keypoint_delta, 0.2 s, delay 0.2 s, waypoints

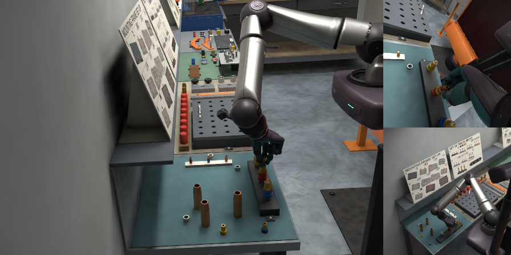R 182 648 1049, 1 100 0, 67 -1 75, 7, tips 13 35 124, 24 59 126, 6 55 124, -10 43 56, -22 42 51. Base. Camera 753, -3 45 89, 100 6 0

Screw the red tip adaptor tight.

R500500502503501504494501492t510521492i497486494m499495498r500500500l500500500 B500501500
